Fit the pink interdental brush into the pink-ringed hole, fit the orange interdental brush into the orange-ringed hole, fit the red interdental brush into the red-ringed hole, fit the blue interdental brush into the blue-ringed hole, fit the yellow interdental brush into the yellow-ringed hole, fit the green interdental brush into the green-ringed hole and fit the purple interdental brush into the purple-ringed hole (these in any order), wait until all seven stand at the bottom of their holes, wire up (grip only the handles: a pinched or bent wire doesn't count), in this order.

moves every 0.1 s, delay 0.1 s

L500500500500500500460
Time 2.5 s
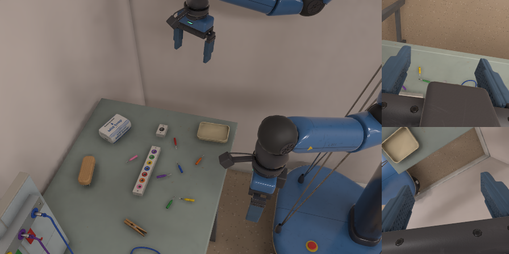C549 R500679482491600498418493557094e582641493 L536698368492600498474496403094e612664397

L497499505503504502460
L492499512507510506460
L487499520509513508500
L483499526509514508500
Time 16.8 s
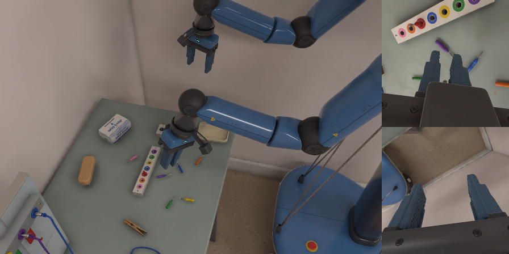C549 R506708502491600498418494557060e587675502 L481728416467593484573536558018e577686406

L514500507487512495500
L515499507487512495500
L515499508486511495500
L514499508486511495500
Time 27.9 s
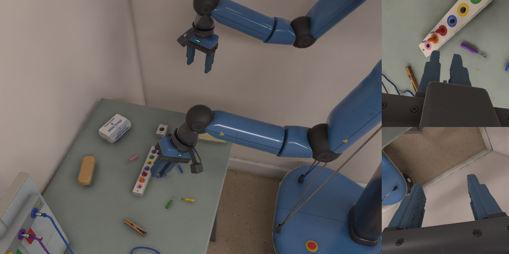C549 R506708502491600498418493557060e587675502 L474728408446583486579556526018e583689403

L503499503487513501500
L504499503486513501500
L504499503486513500500
L503499503486513500500
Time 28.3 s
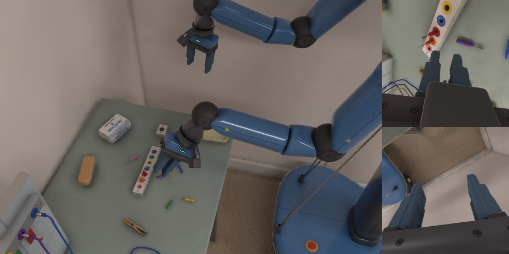C549 R506708502491600498418493557060e587675502 L475728409442579480581559497018e587690403

L503499503487513500500
L504500503487513500500
L504500502486512501500
L503499503486513501500
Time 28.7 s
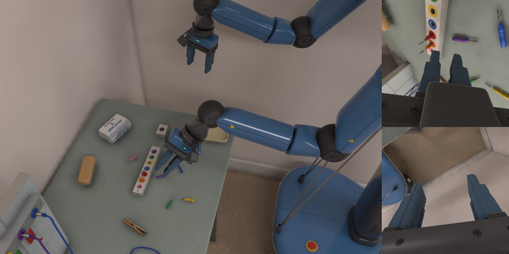C549 R506708502491600498418493557060e587675502 L477728411438574476577555469018e590691404

L503499503487513500500
L503499502487513500500
L503499502486513500500
L503500503486513500500
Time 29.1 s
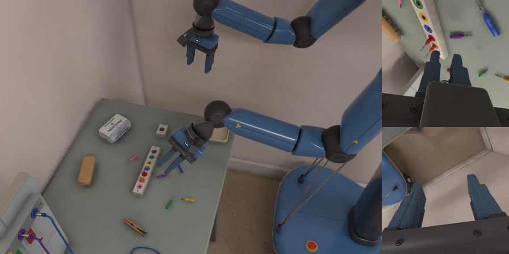C549 R506708502491600498418493557060e587675502 L478727412432569474568546443018e594692404

L503500502486513501500
L503500501487513501500
L502500502487513500500
L501501502486513500500
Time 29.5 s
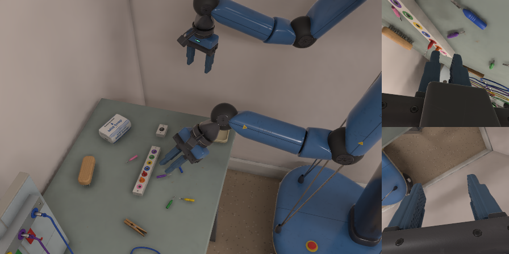C549 R506708502491600498418493557060e587675502 L479728413427563475554532422018e598693403

L501502502486513501500
L501504501487513501500
L500505500487512500500
L498508500486512500500
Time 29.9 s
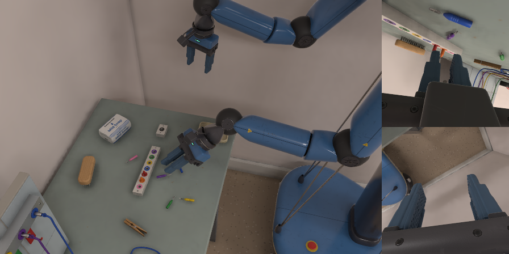C549 R506708502491600498418493557060e587675502 L479729413421557477537514408018e601693402

L497510500487512500500
L499506499493508500500
L500502499
hold
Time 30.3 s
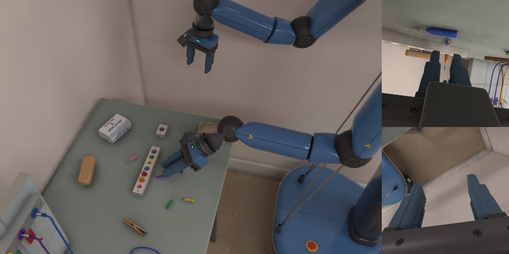C549 R506708502491600498418493557060e587675502 L479732413418554480524500403018e602693401

hold
L496504499
L492510499
L493511499
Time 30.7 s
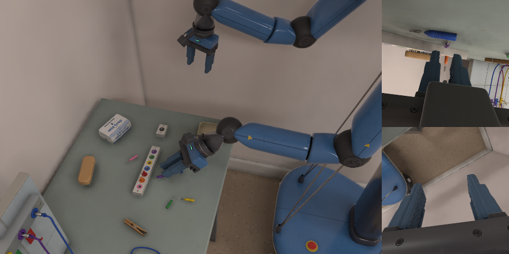C549 R506707502491600498418493557060e587675502 L477733413418554480524500403018e602693401

L497508499
L499504500
L500501500
L500501500499500500489
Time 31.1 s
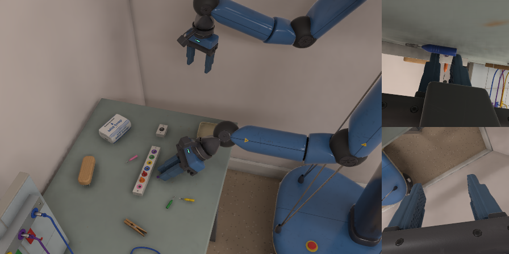C549 R506707502491600498418493557060e587675502 L476736413418554480524500403018e600693402

hold
hold
hold
hold
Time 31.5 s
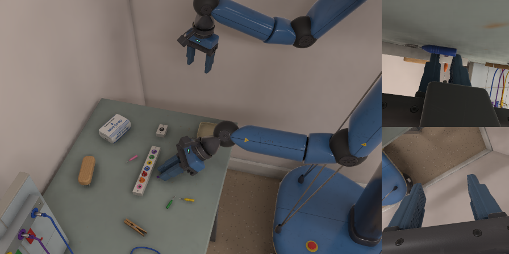C549 R506707502491600498418493557060e587675502 L476736413418554480524500403013e599693402

L500501499500500500500
L500501499500500500497
hold
hold
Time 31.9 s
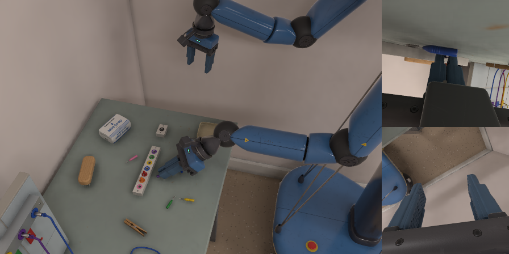C549 R506708502491600498418493557060e587675502 L476736413418553480523500403006e600693402

L500492500506494499507
L500484500512489499500
L499483502514487500500
L500487502513487500500
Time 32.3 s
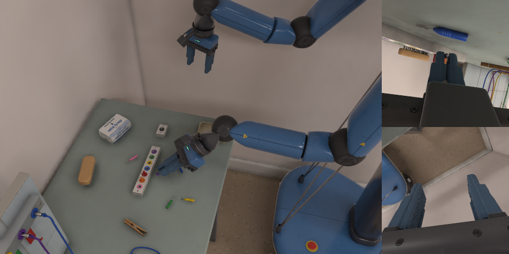C549 R506708501491600498418493557060e587675502 L476732413421557478534511407005e599693402

L500490503513487500500
L500493503514486500500
L500496504514486499500
L499497505513487499500
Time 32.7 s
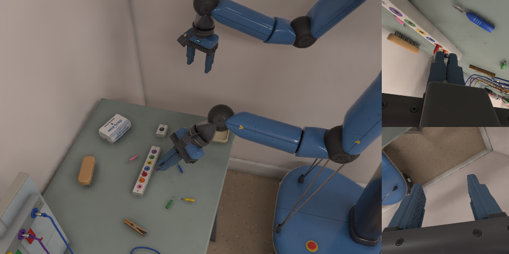C549 R506707502491600498418493557060e587675502 L476729414426562474552529420006e596692404

L499498505513487500500
L500498505514487500500
L500498505514487500500
L500498505513487500500
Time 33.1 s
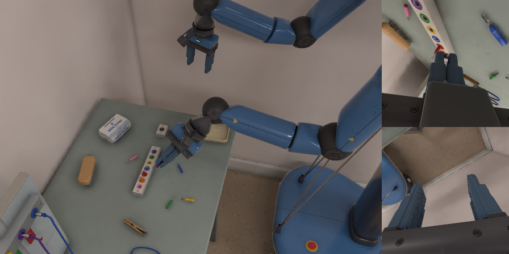C549 R506708502491600498418493557060e587675502 L475728416431568473567544440006e591691405

L500499506513487499500
L499498506513487499500
L500498506514487500500
L500498506514487500500
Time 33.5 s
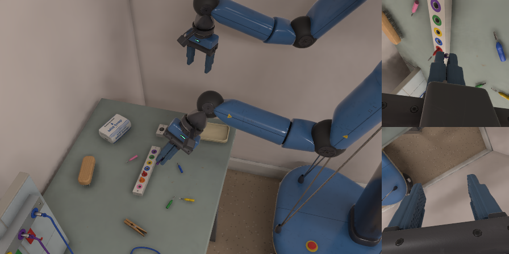C549 R506708502491600498418493557060e587675502 L475727419437574475577553465006e588690407

L500499506513487500500
L499499506513487500500
L499498507514487500500
L500498507514487499500
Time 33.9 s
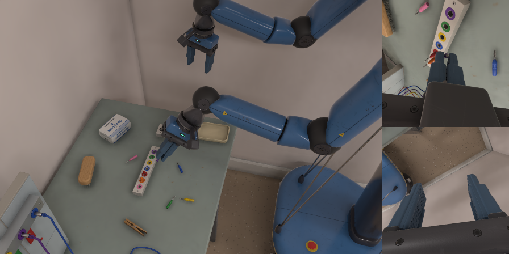C549 R506708502491600498418493557060e587675502 L475727422442578478581558493006e584689408

L500499506513487499500
L499499506513487500500
L500499506514487500500
L500499506514488500500
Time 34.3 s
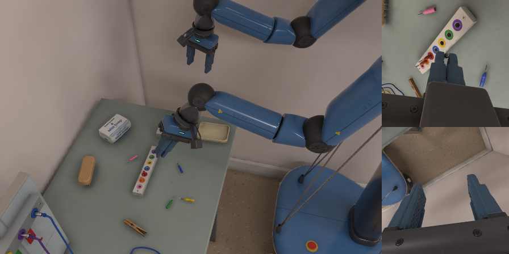C549 R506708502491600498418493557060e587675502 L475726425446583484580556522006e582688409

L500498506514487500500
L500498506513487500500
L500499506513487500500
L499499506514487500500
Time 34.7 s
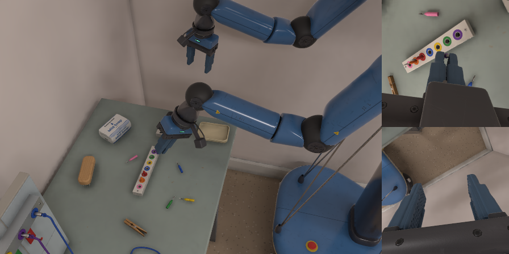C549 R506708502491600498418493557060e587675502 L475726427449585491573549548006e580687408

L499499506514487500500
L499499505513487499500
L499499505513488499500
L499500505514487500500
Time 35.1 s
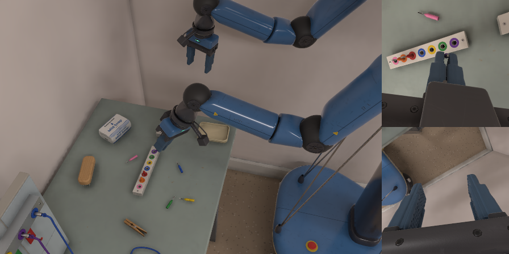C549 R506708502491600498418493557060e587675502 L474725430451587499561535571006e579687408

L500501504514487500500
L499501503514487500500
L498502503514487500500
L497504504513487500500
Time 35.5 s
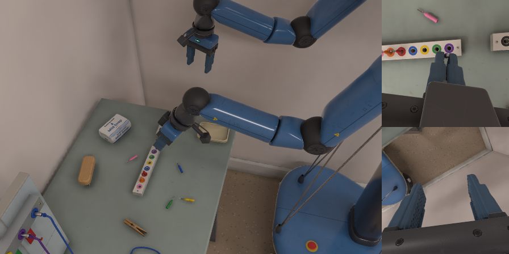C549 R506708502491600498418493557060e587675502 L474726432450586508545518588006e579687407

L495508503513487500500
L494509503513488500500
L496505501508493500500
hold
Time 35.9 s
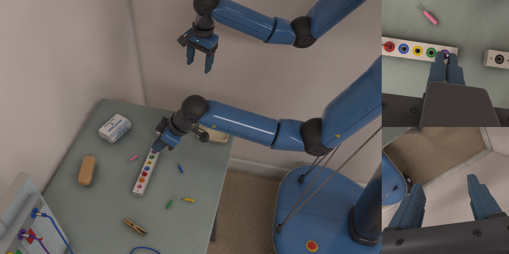C549 R506708502491600498418493557060e587675502 L472729433448584515528500596006e579687406

hold
hold
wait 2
L500503500
L500506500
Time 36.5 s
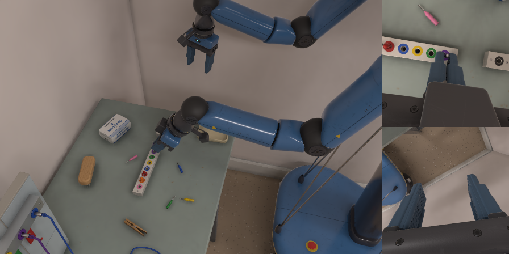C549 R506708502491600498418493557060e587675502 L471729433448584515527500596006e579687406

L500507500
L500507500
L500506500
L500506500
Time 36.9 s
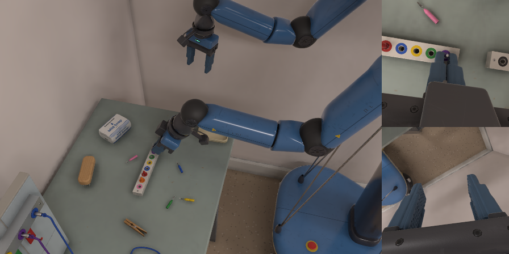C549 R506708502491600498418493557060e587675502 L471732433448584515527500596006e579687406

hold
L501501500
hold
hold
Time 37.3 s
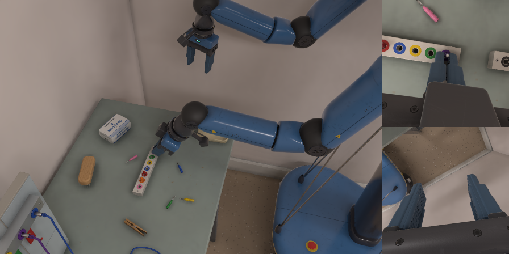C549 R506708502491600498418493557060e587675502 L471734433448584515527500596006e579687406

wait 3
L501499500
hold
hold
L501499500500500500515
L501499500500500500507
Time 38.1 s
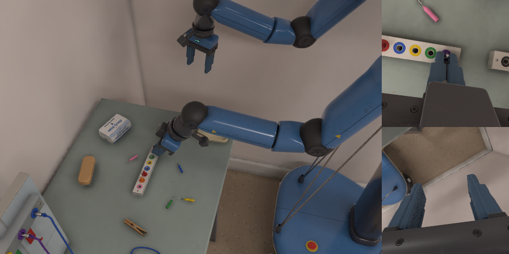C549 R506708502491600498418494557060e587675502 L471734433448584515527500596006e580687406

hold
hold
hold
L500500500
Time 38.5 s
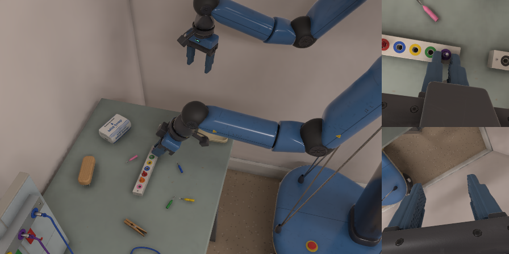C549 R506707502491600498418493557060e587675502 L472734433448584515527500596013e580687406

hold
hold
hold
hold
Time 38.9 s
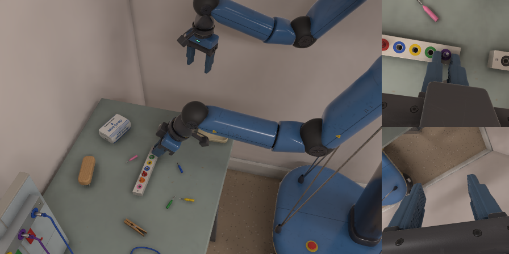C549 R506708502491600498418493557060e587675502 L472734433448584515527500596013e580687406

hold
L501499500499500500500
L506494498494504498500
L512489495489509495505
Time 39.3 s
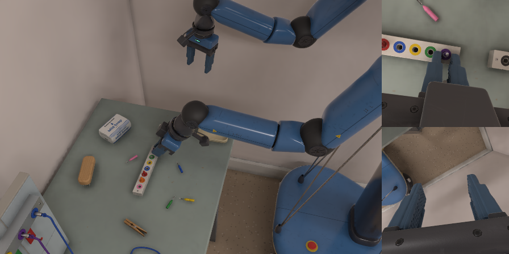C549 R506708502491600498418493557060e587675502 L472734433449585514528501596013e580687406

L512489493488511494500
L509492492487511495500
L506494491487511495500
L505496490487511494500
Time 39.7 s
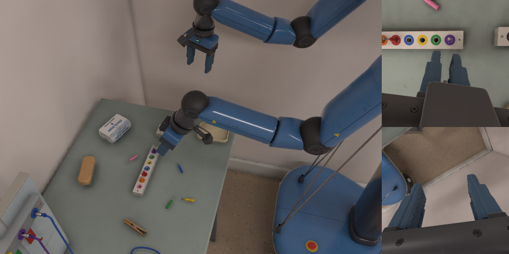C549 R506707502491600498418493557060e587675502 L477729430457590505544517588018e579687407

L504498490487511494500
L504498489487512494500
L504498488487511494500
L504498487486511495500
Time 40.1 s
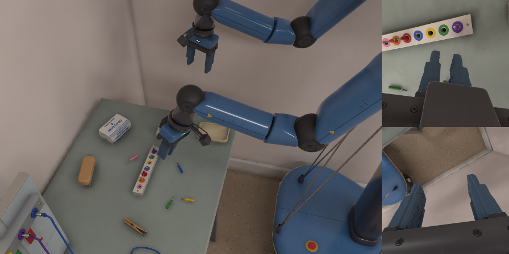C549 R506708502491600498418493557060e587675502 L478728425465593493561528574018e576685408

L503499486486511495500
L503499485487511494500
L503499485487511494500
L503499485487511495500
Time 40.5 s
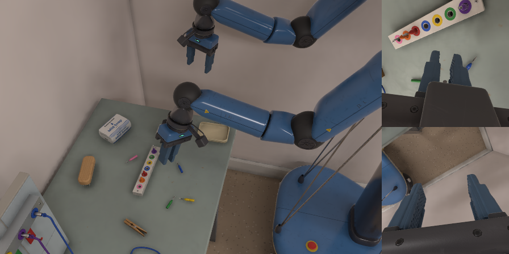C549 R506708502491600498418493557060e587675502 L480728419471593479575536556018e573684409

L504499484487511495500
L504499484487511495500
L504499484487511494500
L503499484487511494500
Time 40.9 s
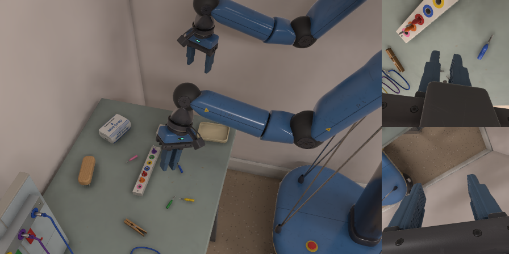C549 R506708502491600498418493557060e587675502 L481728412473590466586538534018e573684409

L503499485487511495500
L503499485486511495500
L503499485486511495500
L503499486487511495500
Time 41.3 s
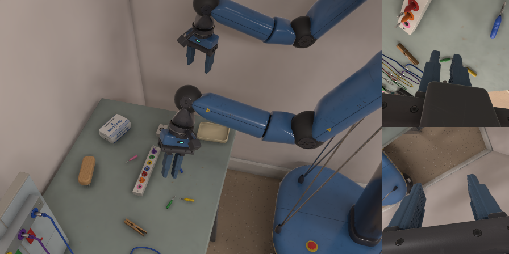C549 R506708502491600498418493557060e587675502 L482727405474584452593535511018e574684410

L503499486487511495500
L503499487487511495500
L503500487487511495500
L502501488487511494500
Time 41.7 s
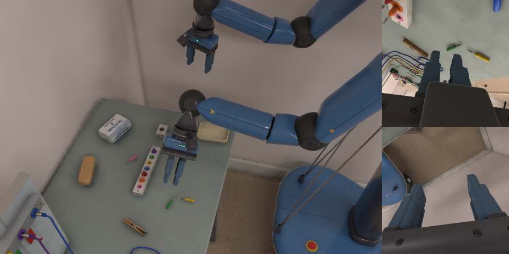C549 R506708502491600498418493557060e587675502 L484727399471575441595528488018e577685409

L502501489487511494500
L502502490487511495500
L502503491487511495500
L500505492487511495500
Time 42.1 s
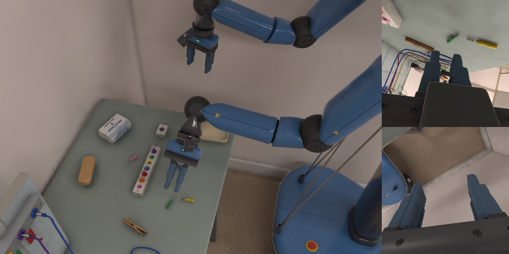C549 R506708502491600498418493557060e587675502 L484728394466565432593515468018e580687409

L499508493487511495500
L499510495488510495500
L500506497492507497500
L500501499
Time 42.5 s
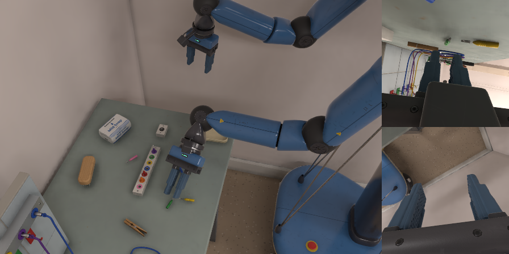C549 R506708502491600498418493557060e587675502 L484732391460555427588500452018e582688408

hold
hold
L498506496
L496511493
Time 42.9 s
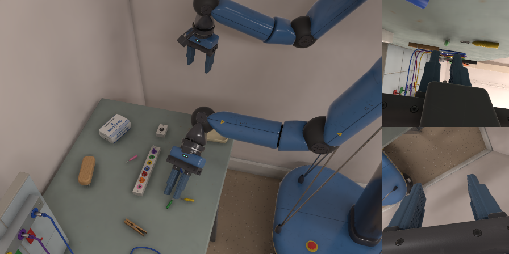C549 R506708502491600498418493557060e587675502 L484732391459554427587500451018e583688408

L497510495
L499508497
hold
L500501500
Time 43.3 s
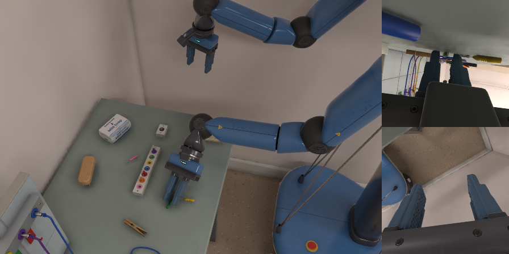C549 R506708502491600498418493557060e587675502 L483736389459554427587499451018e581688408

L500500500500501500489
hold
hold
hold
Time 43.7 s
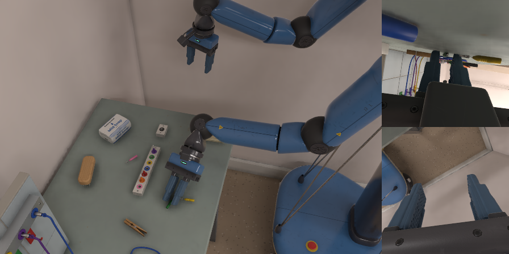C549 R506708502491600498418493557060e587675502 L483736389458554427587499450018e582688408

hold
hold
L500500500500500500497
hold
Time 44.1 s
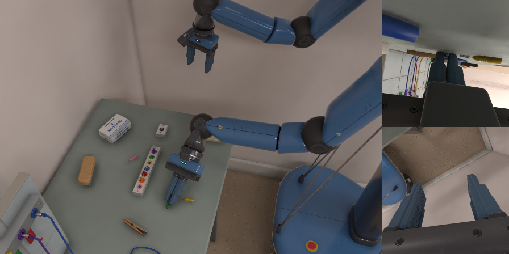C549 R506708502491600498418493557060e587675502 L483736389458554427587499450006e582688408

hold
L500500499500500500507
hold
L499500499
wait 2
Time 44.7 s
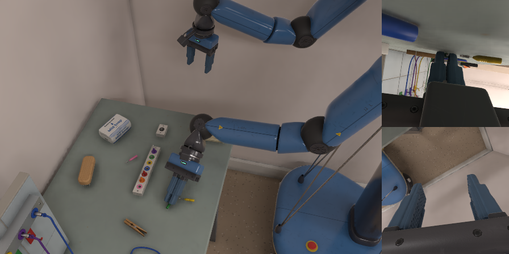C549 R506707502491600498418493557060e587675502 L483736389459554427587499450006e581688408

hold
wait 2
L500492500506495503500
L500483501512490505500
L499483504513489505500
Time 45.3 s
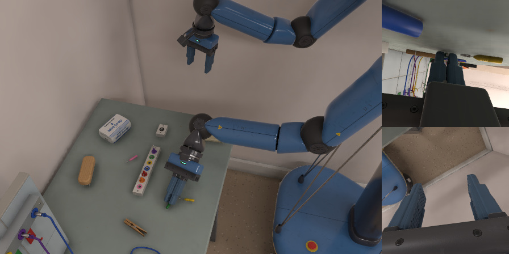C549 R506708502491600498418493557060e587675502 L482735389460556428588503453006e581688408

L499488506513489505500
L498491507513488505500
L497493509513488505500
L497495510513489506500
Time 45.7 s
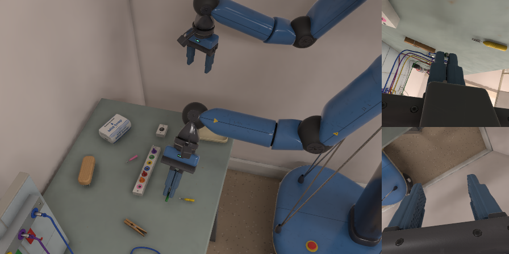C549 R506708502491600498418493557060e587675502 L482729391467568434594518471006e578686408

L497497510513489506500
L498497511513489505500
L497497513513489505500
L497498514513489505500
